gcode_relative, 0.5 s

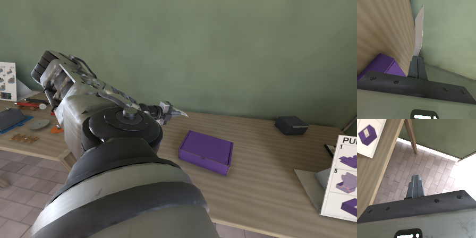R 435 -218 981, 50 0 -87, 0 -100 0, 0. L 295 625 960, 90 21 -39, 39 2 92, 0. Base. Head 68 36. Camera 73 82 1351, 31 75 -59, 92 -38 0

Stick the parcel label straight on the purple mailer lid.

M100 (base) -87.2 -9.9 12.7
